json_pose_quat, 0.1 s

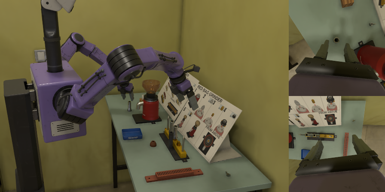R 568 -230 333, 44 1 -90, 3 -100 0, 94. L 560 460 106, 32 29 -90, 66 -75 0, 50. Base. Camera -103 -1210 814, 40 84 -36, 91 -42 1
{"right": {"position": [0.568, -0.230, 0.333], "rotation": [0.003, -0.974, -0.015, -0.225], "gripper": 0.094}, "left": {"position": [0.560, 0.460, 0.106], "rotation": [0.079, -0.913, -0.343, -0.204], "gripper": 0.050}, "base": [0.000, 0.000, 0.000]}

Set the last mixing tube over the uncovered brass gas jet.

{"right": {"position": [0.567, -0.230, 0.333]}, "left": {"position": [0.560, 0.461, 0.102]}}
